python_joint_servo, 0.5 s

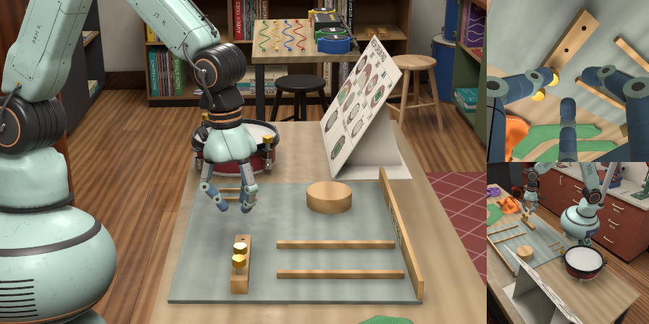R joints 113 21 114 13 44 -39, -194 -433 988, -3 -10 -99, 12 -99 10, 33, tips 0 -25 146, 21 12 147, -21 12 146. Torso joints 249. Base. Camera -1341 -509 1538, 92 5 -38, 4 -100 -3
arm.servo_j([1.975, 0.369, 1.981, 0.223, 0.760, -0.678])
arm.gripper.move(0.033)
arm.move_thumb(0.000, -0.025, 0.146)
arm.move_index(0.021, 0.012, 0.147)
arm.move_middle(-0.021, 0.012, 0.146)
torso.move(0.249)
base.move(0.000, 0.000, 0.000)

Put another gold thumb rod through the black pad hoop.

arm.servo_j([2.042, 0.517, 1.818, 0.181, 0.883, -0.957])
arm.gripper.move(0.034)
